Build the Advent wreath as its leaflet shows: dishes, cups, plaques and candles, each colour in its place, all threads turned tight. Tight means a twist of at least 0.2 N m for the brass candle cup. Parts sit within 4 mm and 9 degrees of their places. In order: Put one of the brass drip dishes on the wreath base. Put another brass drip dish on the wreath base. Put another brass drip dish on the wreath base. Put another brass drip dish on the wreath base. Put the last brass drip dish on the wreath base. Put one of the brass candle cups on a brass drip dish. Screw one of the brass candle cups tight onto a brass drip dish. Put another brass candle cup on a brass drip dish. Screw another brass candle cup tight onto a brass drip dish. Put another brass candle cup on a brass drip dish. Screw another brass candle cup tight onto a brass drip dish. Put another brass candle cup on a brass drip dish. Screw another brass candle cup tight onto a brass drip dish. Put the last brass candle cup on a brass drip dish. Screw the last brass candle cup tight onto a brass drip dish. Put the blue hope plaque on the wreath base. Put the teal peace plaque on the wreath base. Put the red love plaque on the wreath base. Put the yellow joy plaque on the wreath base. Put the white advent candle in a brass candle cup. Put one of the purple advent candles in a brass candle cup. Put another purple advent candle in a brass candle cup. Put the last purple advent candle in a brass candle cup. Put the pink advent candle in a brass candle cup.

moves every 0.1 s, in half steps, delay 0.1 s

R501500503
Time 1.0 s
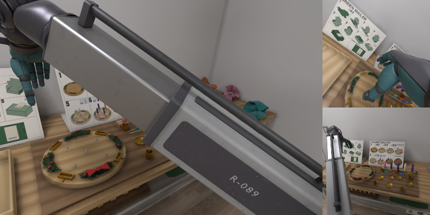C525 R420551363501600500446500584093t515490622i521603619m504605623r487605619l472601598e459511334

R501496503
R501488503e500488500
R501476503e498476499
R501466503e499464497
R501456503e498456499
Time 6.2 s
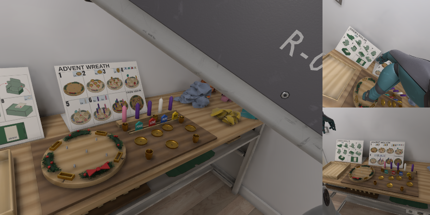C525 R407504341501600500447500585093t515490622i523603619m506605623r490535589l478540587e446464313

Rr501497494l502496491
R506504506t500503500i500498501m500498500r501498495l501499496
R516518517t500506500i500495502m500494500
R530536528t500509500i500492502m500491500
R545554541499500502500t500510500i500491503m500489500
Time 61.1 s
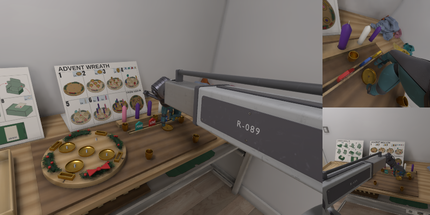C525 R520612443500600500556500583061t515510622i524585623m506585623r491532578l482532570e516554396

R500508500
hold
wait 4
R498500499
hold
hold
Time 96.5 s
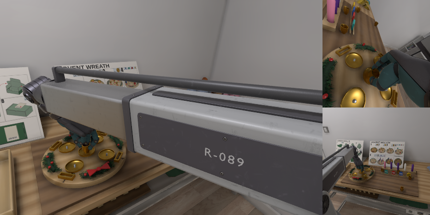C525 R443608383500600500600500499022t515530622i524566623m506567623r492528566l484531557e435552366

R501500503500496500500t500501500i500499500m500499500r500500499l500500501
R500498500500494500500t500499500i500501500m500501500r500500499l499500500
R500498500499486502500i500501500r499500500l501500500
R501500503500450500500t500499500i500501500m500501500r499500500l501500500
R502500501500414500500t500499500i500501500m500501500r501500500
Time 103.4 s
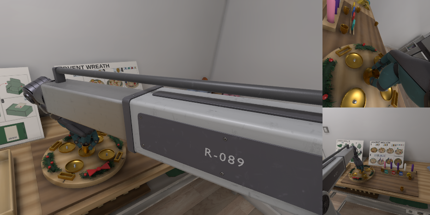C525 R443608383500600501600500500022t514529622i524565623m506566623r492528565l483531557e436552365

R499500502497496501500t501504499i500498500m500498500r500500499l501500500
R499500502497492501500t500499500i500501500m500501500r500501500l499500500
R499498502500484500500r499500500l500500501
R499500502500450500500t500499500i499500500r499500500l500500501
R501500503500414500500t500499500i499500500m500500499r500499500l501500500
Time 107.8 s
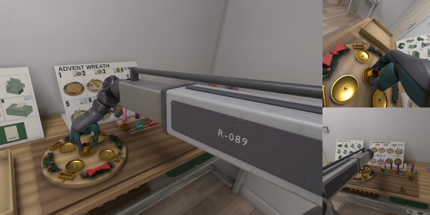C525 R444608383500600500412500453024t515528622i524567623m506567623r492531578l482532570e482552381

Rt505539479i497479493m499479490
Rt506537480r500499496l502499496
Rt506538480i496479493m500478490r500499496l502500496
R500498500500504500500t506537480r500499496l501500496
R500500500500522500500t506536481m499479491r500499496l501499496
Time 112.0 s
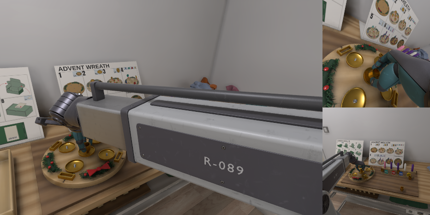C525 R443607382500600500499500600025t512529622i524567623m505570623r492528564l483531557e467551341

R505474503500512500500t501491500i500509500m501509500r500501505l500500506
R517472510500512500500t502491500i499509499r500501505l500499507
R535472519t502495500i499505499m501503499r499502510l500501509
R564482534500496500500i500501500m501499500l500501505
R590494545500486500500r499502506
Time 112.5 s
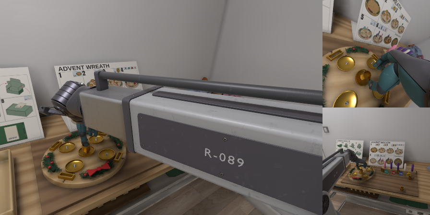C525 R448600385500600500507500600043t514519622i524577622m506578623r492530573l482530565e468546342

R609500552500480500500l500501502
R617502557500478500500r500501502l500501504
R621502559500478500500l500501504
R621500559501478498500
R621500555501480498500
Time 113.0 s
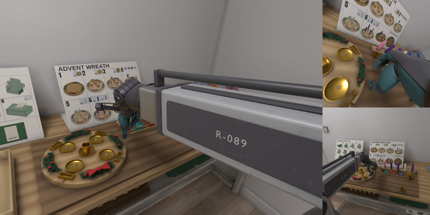C525 R478600399500600499487501599042t514519622i524576623m506576623r491531578l482532570e498545353

R623502548501480498500
R626502539501478498500
R630502532501478498500
R632502529501478498500
R631502528501478498500
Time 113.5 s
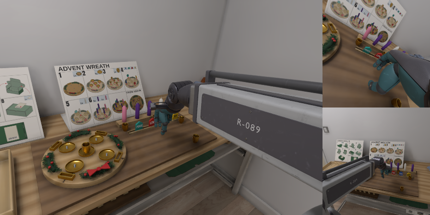C525 R513601410500600499468500595042t514519622i524576623m506576623r491532578l482532570e530545362

R629502526501480498500
R625502524501480498500
R613510522499482497500
R591518520499484497500
R557528514
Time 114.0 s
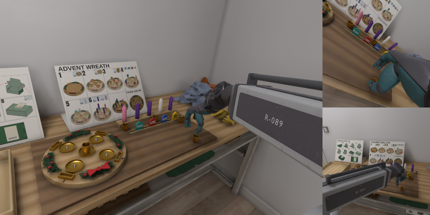C525 R545602416500600500451500587042t514519622i524576623m506576623r491532578l482532570e561546369

R525534506501496498500
R506524501
hold
R499502502498500499500
hold
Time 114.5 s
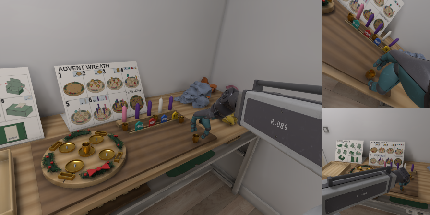C525 R551607417500600500448500586042t514519622i524576623m506576623r491532578l482532570e568550371

hold
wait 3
R496500502
hold
hold
hold
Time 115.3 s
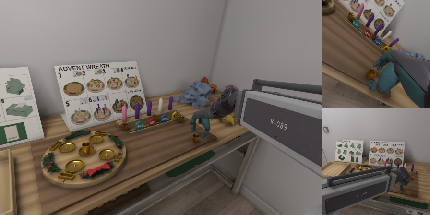C525 R551607417500600500448500586042t514519622i524576623m506576623r491532578l482532570e568550372

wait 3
R498504508
R496506511502500501500
R497506510
hold
R499500502
hold
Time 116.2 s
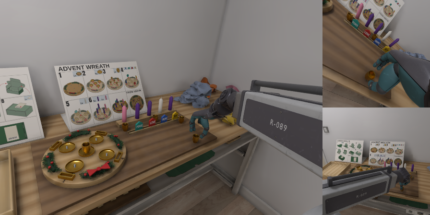C525 R550608418500600500448500586042t514519622i524576623m506576623r491532578l482532570e568551373

R499502502t501501500i500498500m500497499
R499514502t501500500i500499500m500499499
R499526502t501510498i499495499m500494498r500499498l501500499
R499526502498500499500t500501500i500499500m500499500r500500499l500501501
R499520502m500501500
R499512502t501510498i499494500m500495500r500499498l500500499
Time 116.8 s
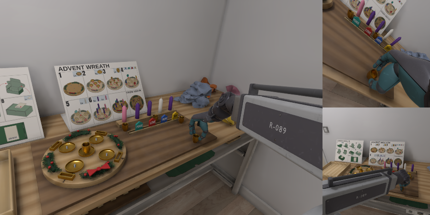C525 R550612418500600500448500585033t515524621i524573623m506572622r491531578l482532569e568554373

Rt500500501i499500500m500500501r500499500l500500501
Rt500505500i500497500m500498500r500500499l501500500
Rt499495501i501502500m500502500r500500501l500500502
Rt500500501i501499500m500499500
Rt500503500i500496500m500495500
Ri500494500m500491500
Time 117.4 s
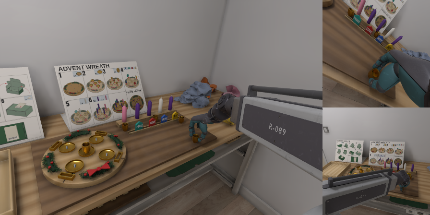C525 R550614418500600500448500586032t515524622i524571623m506572622r491531579l482532570e567556373

Rt500505500i500496500m500496500r500500499
Rt500499500i500495500m500501500
Rt500501500i500499500m500499500
Rt500506498i499497499m500495499r500500498l501500499
Rt501510497i499497499r500499496l502499496
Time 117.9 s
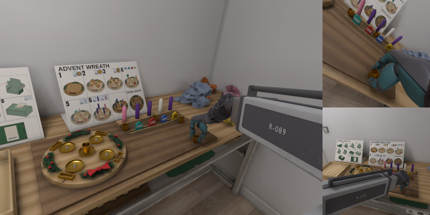C525 R550614418500600500448500586025t515526622i524566623m506567623r491531578l481532571e567556373

Rt501508498i499498499m500497499
Rt501508498i500497500m500496499r500499496l502499496
Ri500496499r500499496l502500496
R500498500r500499496l501500496
R500494500r500499496l501499496
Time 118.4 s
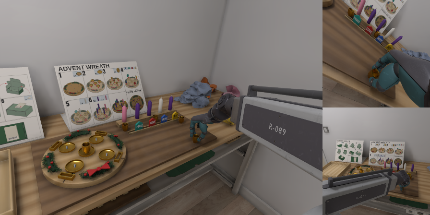C525 R550614418500600500448500586023t516528622i524566623m507566623r492530574l483531565e567556373

R497486501500498500500r500499496l501500497
R486476496500490500500r500499496l501500497
R469470486500478500500r500499496
R442476472500458500500t500508498r500499496l500500498
R419486460500438500500t501510497m499495498r500500496
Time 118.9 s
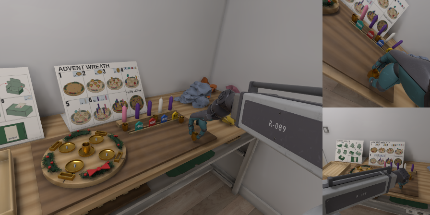C525 R547609417500600500441500581023t516528622i524566623m507566623r492528569l484530559e566552373

R401490452499424502500t501511497i499495499m499494498l500501499
R390488445499418502500r500500497l500501499
R384488444499414502500t501512497i499494499m500494498r500500497
R386490445499414502500
R386490445497414501500
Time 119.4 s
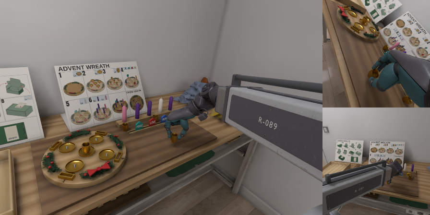C525 R521605404500600501403500526022t515528622i524566623m506566623r492528565l483531557e552549376

R384488444497414501500
R386488445499414502500
R384488444499412502500
R384490444497414501500
R384488444497414501500
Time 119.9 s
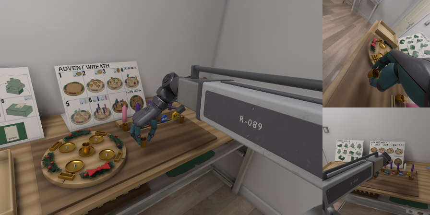C525 R490602388500600501415501448022t515528622i524566623m506566623r492528565l483531557e521547383

R386488445498414499500
R384488444500414500500
R386488445499416502500
R388490446497418501500
R401494452498426499500
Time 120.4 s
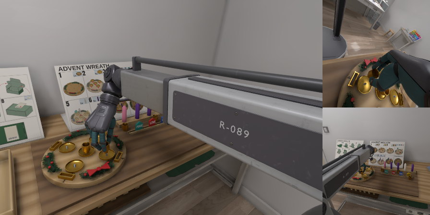C525 R459599373500600501478501402022t515528622i524566623m506566623r492528565l483531557e478544382

R421502461500440500500
R449516476499462502500
R476528490497482501500
R494522499
hold
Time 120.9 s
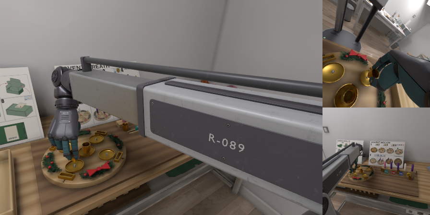C525 R441602364500600500525500403022t515528622i524566623m506566623r492528565l483531557e449547375

hold
hold
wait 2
R503498502
hold
hold
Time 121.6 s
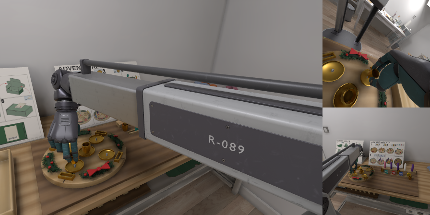C525 R441603364500600499525500403022t515528622i524566623m506566623r492528565l483531557e449548375

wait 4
R501500503
R499502502502500501500
R500506500
R500506500
R500506500
R502506501
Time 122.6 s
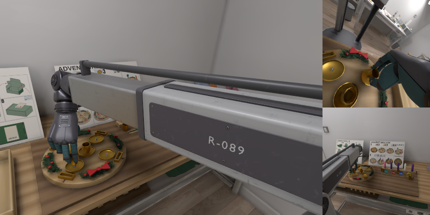C525 R441604364500600500525500403022t515528622i524566623m506566623r492528565l483531557e449549374

R501508503
R501508503
R502506501
R502506501
R502506501
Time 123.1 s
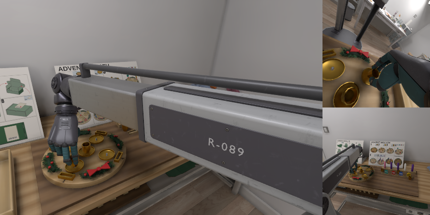C525 R441606364500600500525500403022t515528622i524566623m506566623r492528565l483531557e449550374

R501508503
hold
R502502501
R502500501
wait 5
R501500503500544500500
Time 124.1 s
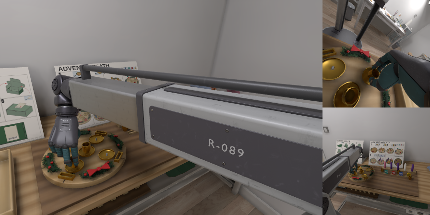C525 R441607364500600500525500403022t516528622i524565623m506565623r492528565l483531557e449552374

R501500503500590500500
R502500501499608502500t500511497m500494498r500501498
R503500502499610502500
R502500501499608502500
R502500501499608502500
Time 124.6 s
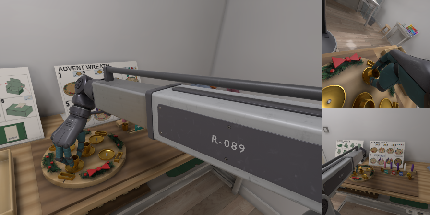C525 R441607364501600501454501411022t514528622i524565623m506565623r492529564l483531556e467551373

R502500501499610502500
R502500501501610503500
R502500501501610503500t503512496m500493497
R502500501501608503500
R502500501501602503500
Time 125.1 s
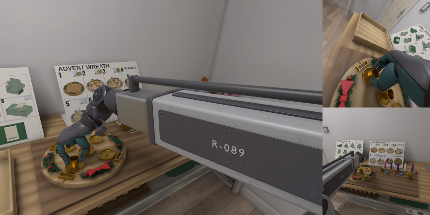C525 R441607364501600499400501492022t514528622i524565623m506566623r492529564l483531556e485551354

R500500500502594501500
R501500498500592500500
R501500498500590500500
R500500500502592501500
R500500500503600499500t503510497
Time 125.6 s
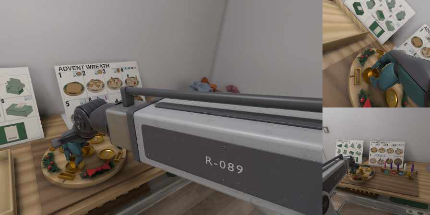C525 R441607364500600498431501573022t514529621i524566623m507566623r492529564l483531556e482550333

R500500500501608498500
R499500502501610498500
R499500502501610498500
R499500502498610499500
R499500502498610499500
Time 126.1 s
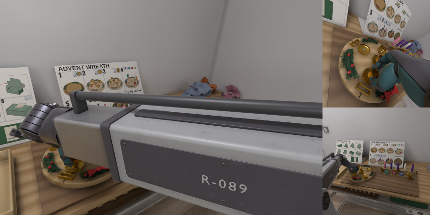C525 R441607364499600500522500598022t515529621i524566623m507566623r492529564l483531556e461551326

R499500502499608497500
R499500502498610499500
R499500502497610498500
R499500502497594498500
R499498502497554498500
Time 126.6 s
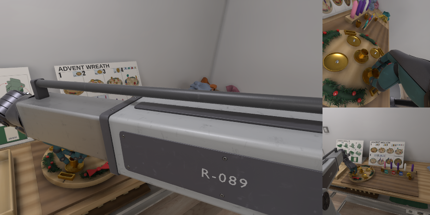C525 R441607364499600501595501532022t516529622i524566623m507565622r492529564l483531556e438552340

R501498503498518499500
hold
hold
R500500500498498499500t501507498i499495499m500496499
R500500500500496500500t500502500i500499500m500499500r500500499
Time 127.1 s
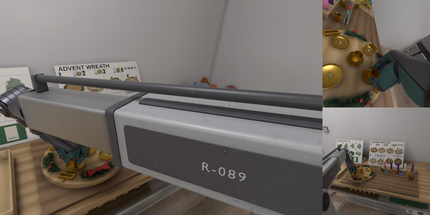C525 R441607364500600500600500509022t516529622i524566623m507565622r492529564l483531556e435552346

R501498503500494500500t500499500i500501500m500501500r500500501
R500498504500486500500r499500500
R500498504500450500500t500499500i500501500m500501500r500500499
R500498504500414500500i500501500m500501500r500500499
R499498502500398500500t500496500i500504500m500503499
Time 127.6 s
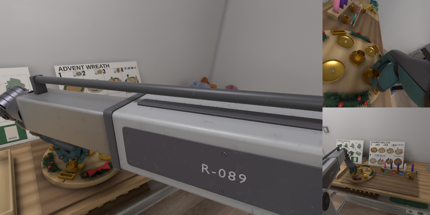C525 R440607364500600500596500527026t516527622i525568623m507568623r492529564l483531557e436551342

R500498500502394501500t500496500m500504499
R503498499502392501500t500497500
R503500499502394501500r500500503l500500502
R503500499502392501500i499501500m500501501r499501506l500500508
R504500500502394501500t499499500l500499508
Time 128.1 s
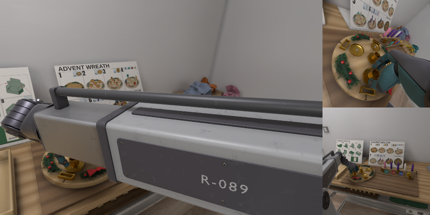C525 R440607364500600499531501595033t516523622i525571623m507572622r492529565l483531557e457551327

R504500500502394501500l500500505
R503500502501394503500r500500505l500500505
R503498502501400503500r500500505
R504498505501404503500l500500504
R504500505501406503500r500501503l500501502
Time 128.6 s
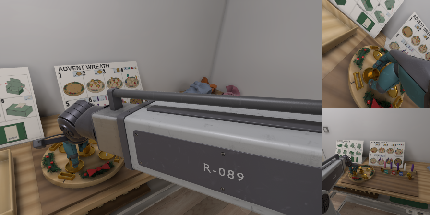C525 R441607364501600500439501579035t515522622i524572623m507573623r492530574l482531566e480550331

R503500507499408502500l500501502
R501498505499406502500l500501502
R501498505499400502500r499501501l500501503
R502500504499394502500l500501502
R501500503497394501500
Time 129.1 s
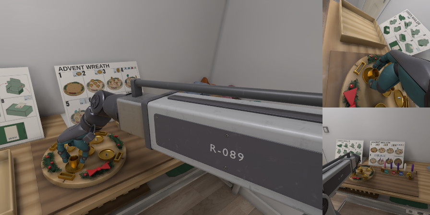C525 R441607364501600501400501502035t515522622i524572623m507573623r492531578l482532569e486550350

R500498504497392501500
R501498505498394499500
R501500505498392499500
R500500504497392498500
R500500504498392496500
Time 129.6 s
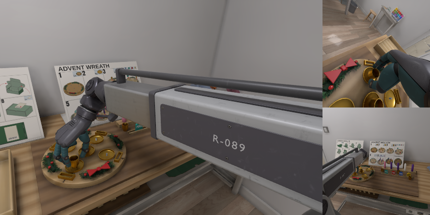C525 R441607364499600502444501417035t515522622i524572623m507573623r491531579l482532570e471551372

R498498503499392497500
R498498503499414497500
R499498502499454497500
hold
hold
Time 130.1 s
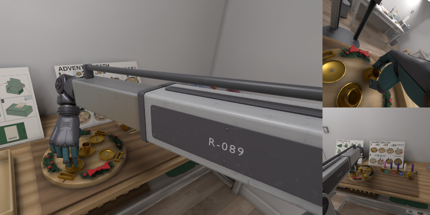C525 R441607365499600501520501402035t515522622i524572623m507573623r491531579l482532570e450551375

R503500502498500499500
hold
R501500503
hold
hold
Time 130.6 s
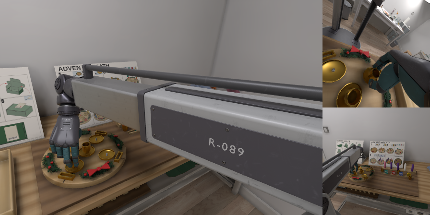C525 R441607365500600500520500402035t515522622i524572623m507573623r491531579l482532570e450551375

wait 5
Rt500503500i500496500m500496500
Rt500507500i500494500m500494500
Ri500494500
R502500501500508500500i500494500m500499500
R502500501500544500500t500504500i500499500
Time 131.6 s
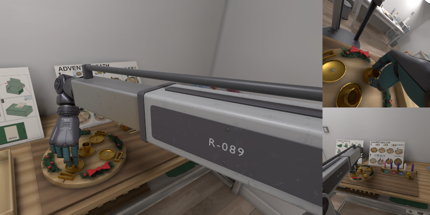C525 R441607365500600500520500402025t515528622i524567623m507569624r491531579l482532570e450551375

R502500501499584502500t500502499i500497499m499496499
R502500501499604502500t501506498i499495499m499494498r500499497l501500499
R502498501499608502500t502510496i499492498m500492497r501499496l502499496
R502498501499610502500t502511497r501499496
R502498501501608503500m500494498r500499496l502499496
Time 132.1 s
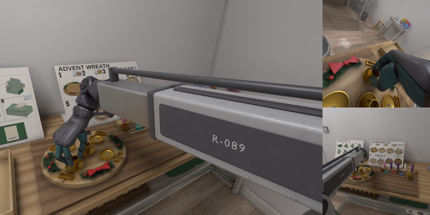C525 R441607364501600500442500419022t515529621i524566623m506568623r492531576l482531568e468551373

R502498501501606503500r500499496l501499496
R502498501501608503500r500499496l501499496
R502498501501608503500t502511497r500499496l501499496
R500498500501606503500r500499496l501500496
R500498500502602501500r500499496
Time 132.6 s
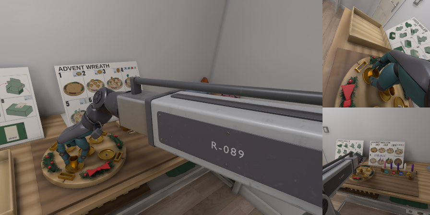C525 R441607364501600499400501506022t515530622i525566623m506567623r492529571l484530561e486551353

R500498500502594501500i498492499r500499496
R500498500502590501500r500499496l500501498
R498500499500588500500
R497500501500592500500
R499500502502600501500t502510497r500500497
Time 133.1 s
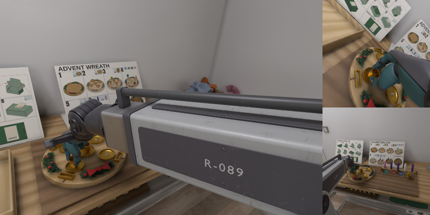C525 R441607364500600498440501580022t515530622i524566623m506568623r492528566l483531557e482550333

R498500503503606499500
R498500503501608498500
R498500503499610497500
R500500504499606497500
R500500504499608497500
